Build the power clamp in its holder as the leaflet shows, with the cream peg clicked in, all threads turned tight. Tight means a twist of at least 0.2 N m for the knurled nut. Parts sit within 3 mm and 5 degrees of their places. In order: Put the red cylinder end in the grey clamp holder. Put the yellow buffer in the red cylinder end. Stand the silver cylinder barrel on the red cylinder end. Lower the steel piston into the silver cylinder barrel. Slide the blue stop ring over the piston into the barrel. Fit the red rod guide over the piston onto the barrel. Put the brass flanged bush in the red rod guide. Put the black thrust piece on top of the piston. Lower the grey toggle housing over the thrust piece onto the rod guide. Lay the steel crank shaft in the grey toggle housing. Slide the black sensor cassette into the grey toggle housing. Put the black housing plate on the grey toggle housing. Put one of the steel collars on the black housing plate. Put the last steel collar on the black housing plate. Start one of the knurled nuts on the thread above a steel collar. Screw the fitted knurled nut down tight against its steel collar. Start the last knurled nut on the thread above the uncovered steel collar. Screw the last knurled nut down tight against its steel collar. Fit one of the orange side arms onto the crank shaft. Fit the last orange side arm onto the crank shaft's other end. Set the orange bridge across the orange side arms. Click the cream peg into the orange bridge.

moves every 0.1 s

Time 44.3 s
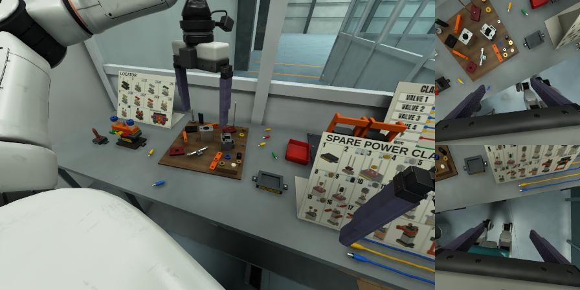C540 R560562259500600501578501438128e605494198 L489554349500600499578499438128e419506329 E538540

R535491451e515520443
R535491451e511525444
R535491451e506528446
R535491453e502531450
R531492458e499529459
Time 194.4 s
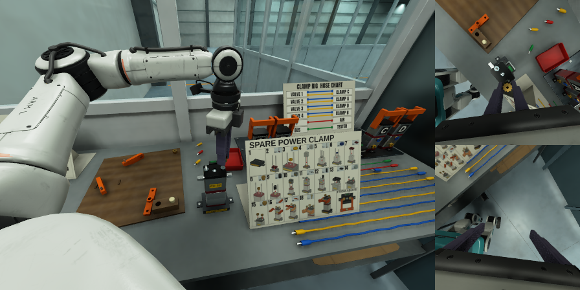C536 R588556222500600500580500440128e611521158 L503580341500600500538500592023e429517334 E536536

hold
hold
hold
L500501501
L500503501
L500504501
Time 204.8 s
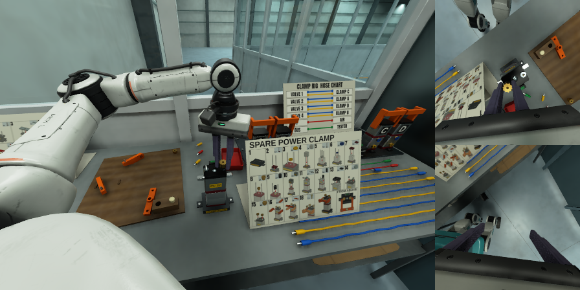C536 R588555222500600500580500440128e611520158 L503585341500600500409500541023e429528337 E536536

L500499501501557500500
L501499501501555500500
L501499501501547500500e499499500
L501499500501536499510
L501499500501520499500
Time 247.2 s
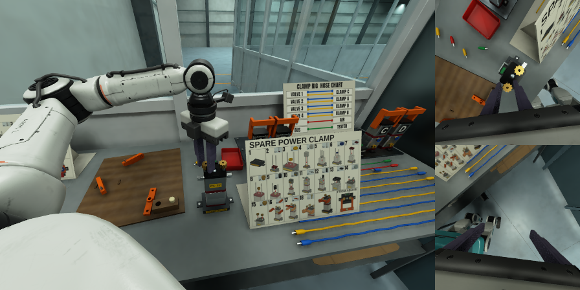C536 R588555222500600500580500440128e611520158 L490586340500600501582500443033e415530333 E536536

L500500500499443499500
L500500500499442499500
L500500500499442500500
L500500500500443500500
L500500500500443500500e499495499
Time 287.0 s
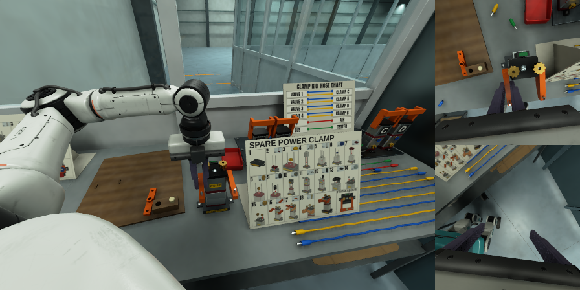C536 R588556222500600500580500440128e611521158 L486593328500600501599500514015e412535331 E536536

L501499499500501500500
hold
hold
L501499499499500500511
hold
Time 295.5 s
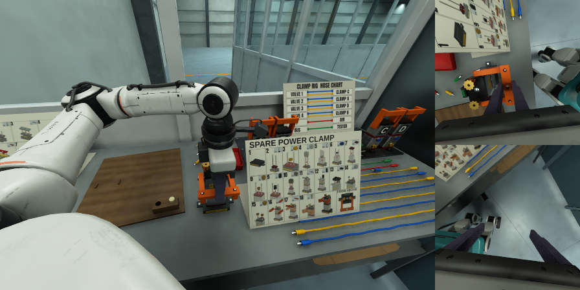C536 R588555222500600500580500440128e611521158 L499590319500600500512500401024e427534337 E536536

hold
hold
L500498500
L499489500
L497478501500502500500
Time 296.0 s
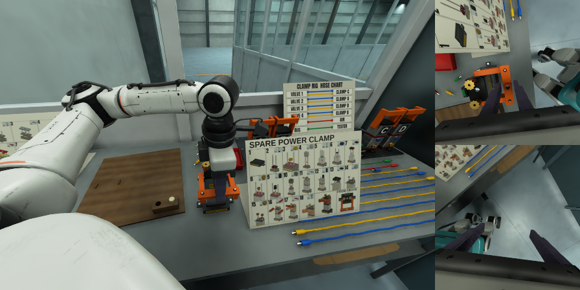C536 R588555222500600500580500440128e611521158 L499588319501600500512500401035e427534337 E536536

L483473507500512500500
L466476514500523500497e466494488
L453493519500532500500
L448512521501536501500
L451530520501534501500
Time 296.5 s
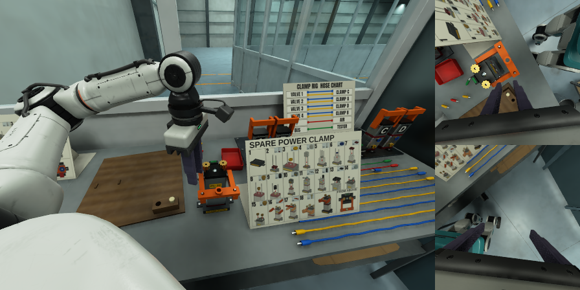C536 R588555222500600500580500440128e611521158 L480582327501600500467500406032e407534329 E536536

L458542517500531501500
L463548515500527501500
L466550514501524501500
L472547512501520500500
L478541509501516500500
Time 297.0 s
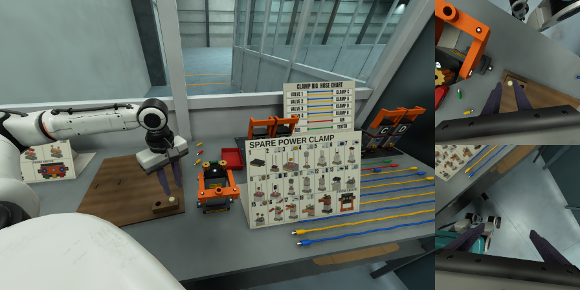C536 R588555222500600500580500440128e611521158 L460608335500600499426500432032e388540314 E536536

L487530505501510500500
L495520502
L499510501
L500503500
hold
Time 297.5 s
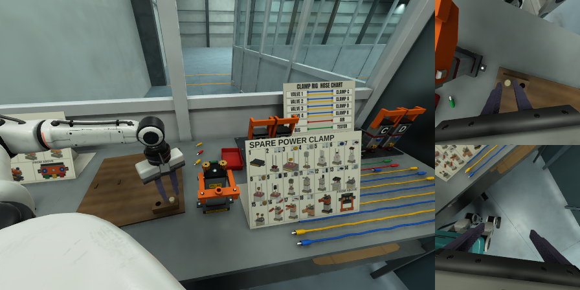C536 R588555222500600500580500440128e611521158 L457618337500600500421500439032e386540312 E536536

hold
L501507500
L500513500500501501500
L500515500
L500513500
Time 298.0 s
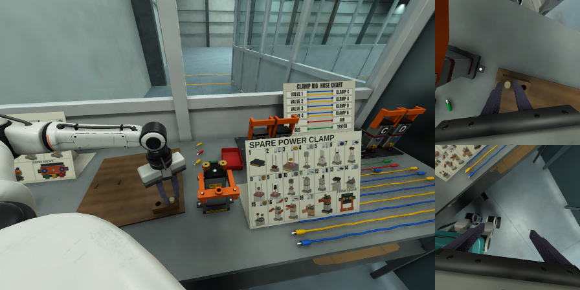C536 R588555222500600500580500440128e611521158 L457622336499600500420499440032e387541313 E536536

L500507500
L500502500
hold
L500500500500500500468
hold
hold
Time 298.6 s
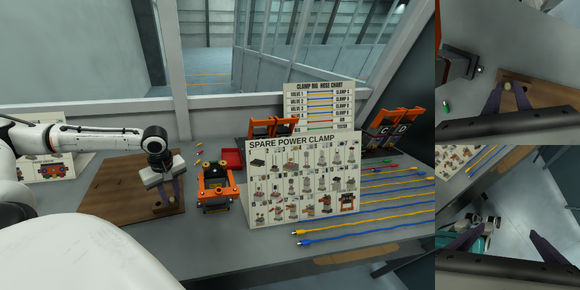C536 R588555222500600500580500440128e611521158 L457624336499600500420499440031e388541313 E536536

hold
hold
hold
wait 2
L500490500500500499500
L500478500
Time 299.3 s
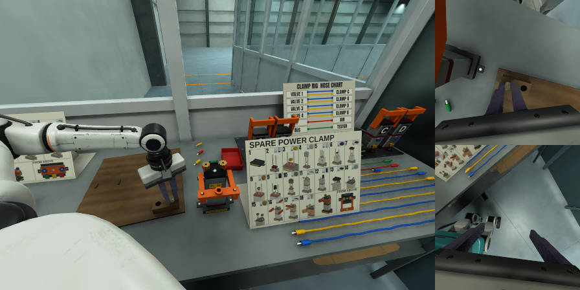C536 R588555222500600500580500440128e611521158 L457621336500600500420500440019e387541312 E536536

L502463499
L506452498500502500500
L515448493501506501500
L525450488501509501500
Re500500499 L532453486501511502500e530493530
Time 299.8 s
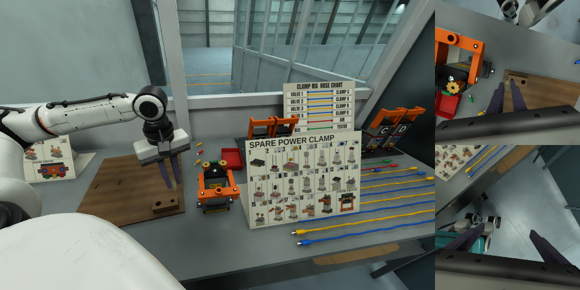C536 R588555222500600500580500440128e611521158 L465595333500600502414501448019e390539316 E536536

L537456484500513502500
L540459483501514501500
L542463481501515501500
L546467480502516501500
L547474480502516500500e553473519
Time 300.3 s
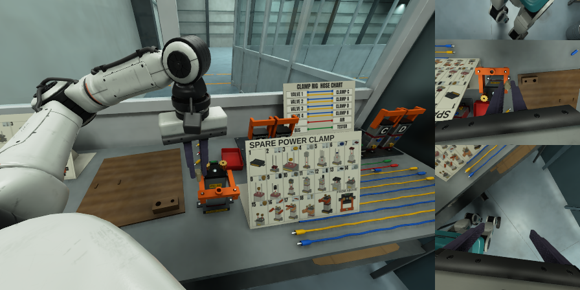C536 R588556222500600500580500440128e611521158 L488574322498600506403500475019e417532333 E536536

L541488482501514500500e542476511
L531501486501511499500e531488506
L517511493500506499500e515502504
L505514498e502508502
L500510500e498504500
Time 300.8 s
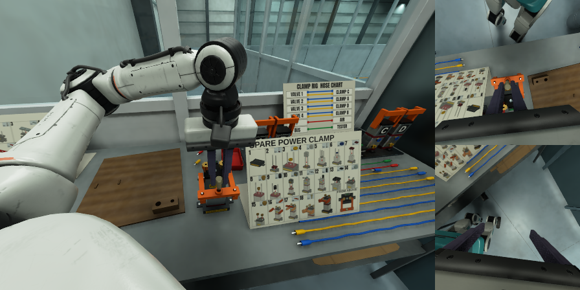C536 R588556222500600500580500440128e611521158 L499576317499600507401500488019e431526337 E536536

Le500502500
hold
L500501500
hold
L500502500
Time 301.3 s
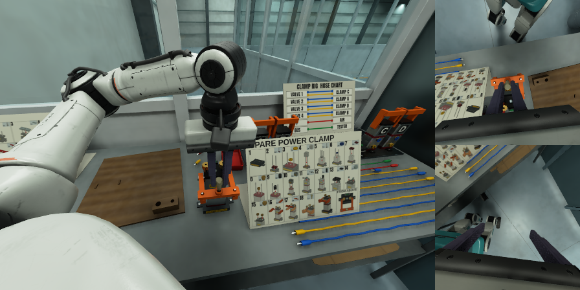C536 R588556222500600500580500440128e611521158 L499577317500600507401500487019e431527337 E536536

L500504501
L500505501
L500506501
L500506501
L500505500
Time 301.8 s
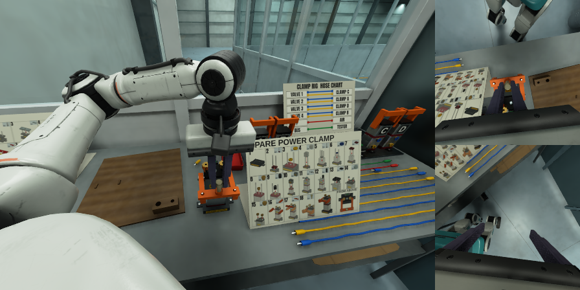C536 R588556222500600500580500440128e611521158 L499580318499600507401500488019e430529337 E536536

L500505500
L500506500
L500506500
L500506501
L500507501
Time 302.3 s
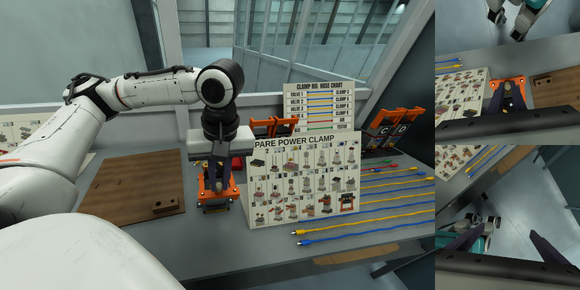C536 R588556222500600500580500440128e611521158 L499583318499600507401500487019e430530337 E536536

L500507501
L500507501
L500508501
L500509501
L500511501
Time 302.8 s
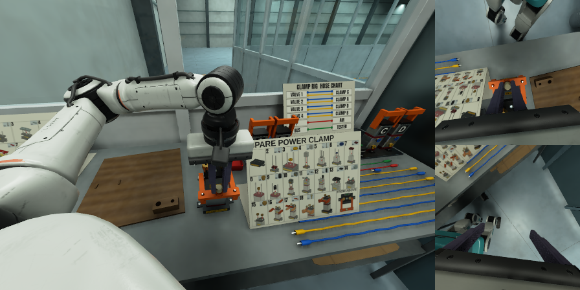C536 R588556222500600500580500440128e611521158 L499585318500600507401500487019e430531338 E536536

L500510501
L500507501
hold
hold
L500501501
hold
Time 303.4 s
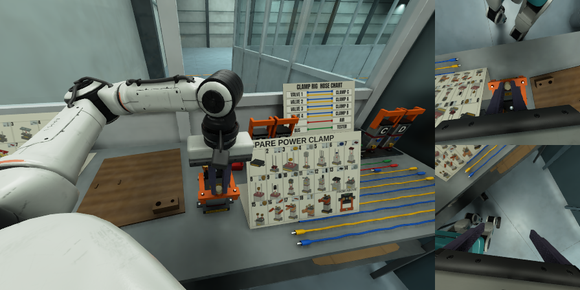C536 R588556222500600500580500440128e611521158 L499586318499600507401500487019e430532338 E536536

hold
hold
L500500500
hold
hold
hold
L500501500500500500511
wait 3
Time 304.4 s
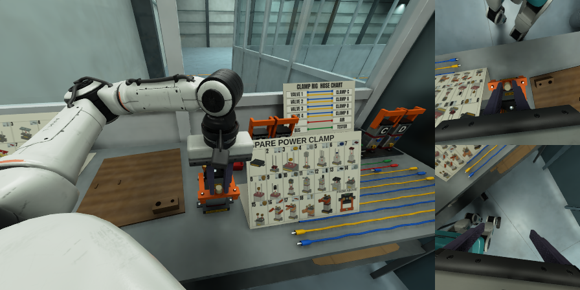C536 R588556222500600500580500440128e611521158 L499586318499600507401500487030e430532337 E536536

L500500500
L500493500
L499483501500500501520
L485477500
L466474499499500500500
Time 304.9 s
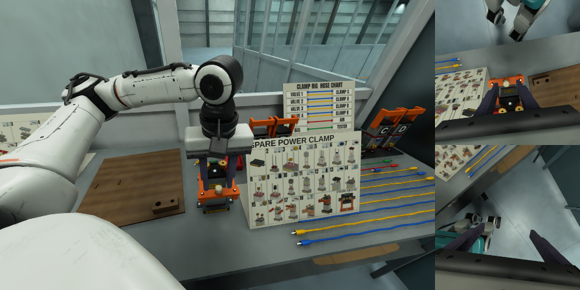C536 R588556222500600500580500440128e611521158 L497580318499600507401499488050e428529337 E536536

L451478499497500500500
L443486499496500500500
L444491498496500500500
L450493498
L462496499498500501500
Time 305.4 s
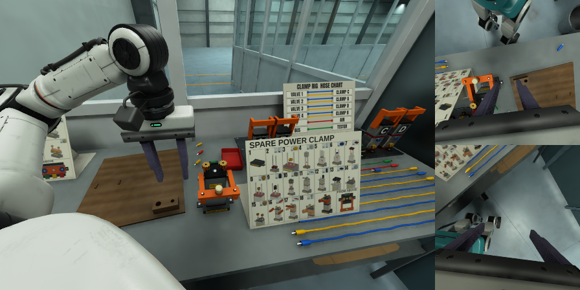C536 R588556222500600500580500440128e611521158 L469572318500600502401501488050e399533323 E536536

L475498499498500501500
L487499500
hold
hold
hold
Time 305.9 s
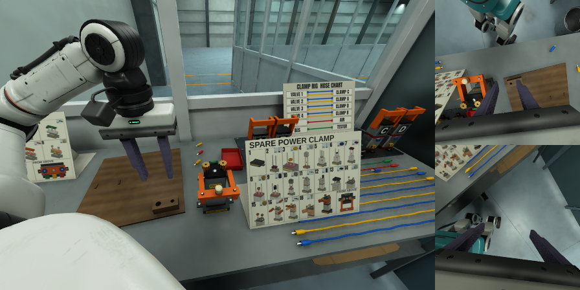C536 R588556222500600500580500440128e611521158 L462571318500600500401500488050e393534319 E536536

hold
hold
hold
hold
hold
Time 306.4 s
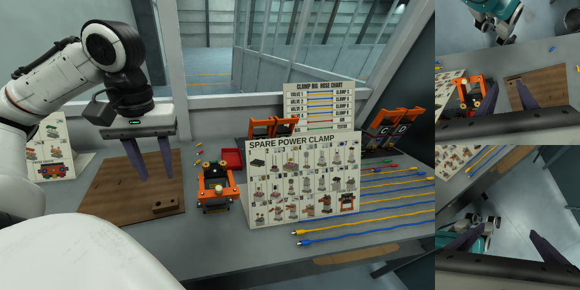C536 R588556222500600500580500440128e611521158 L462571318499600500401499488050e393534319 E536536

hold
hold
hold
hold
hold
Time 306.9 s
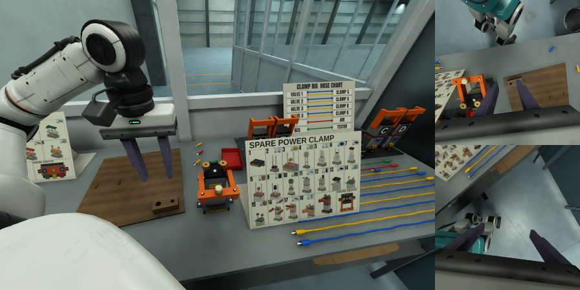C536 R588556222500600500580500440128e611521158 L462571318499600500401499488050e393534319 E536536

done
